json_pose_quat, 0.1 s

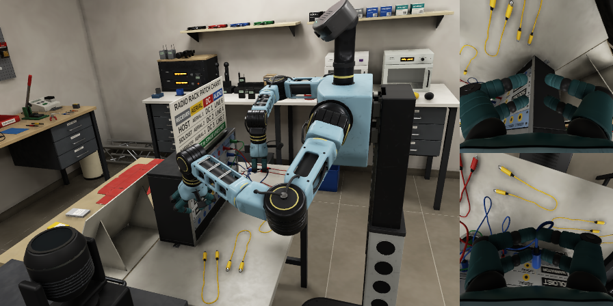R 344 -1 1016, 0 0 -100, -26 96 0, 0, tips 18 -6 107, 19 6 106, -19 12 108, -19 -12 107. L 471 315 1037, 26 -29 -92, 74 67 0, 21, tips 19 18 109, 19 -19 109, -19 -19 109, -19 19 109. Base. Camera -21 1137 1607, 36 -85 -38, -93 -36 -8
{"right": {"position": [0.344, -0.001, 1.016], "rotation": [0.000, 0.133, -0.991, -0.001], "gripper": 0.000, "thumb": [0.018, -0.006, 0.107], "index": [0.019, 0.006, 0.106], "middle": [-0.019, 0.012, 0.108], "ring": [-0.019, -0.012, 0.107]}, "left": {"position": [0.471, 0.315, 1.037], "rotation": [0.180, 0.397, 0.897, -0.080], "gripper": 0.021, "thumb": [0.019, 0.018, 0.109], "index": [0.019, -0.019, 0.109], "middle": [-0.019, -0.019, 0.109], "ring": [-0.019, 0.019, 0.109]}, "base": [0.000, 0.000, 0.000]}

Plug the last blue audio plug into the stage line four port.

{"right": {"position": [0.345, 0.007, 0.982], "rotation": [0.001, 0.168, -0.986, -0.001], "thumb": [0.019, 0.004, 0.098], "index": [0.019, -0.010, 0.091], "middle": [-0.019, -0.006, 0.092], "ring": [-0.019, 0.005, 0.093]}}
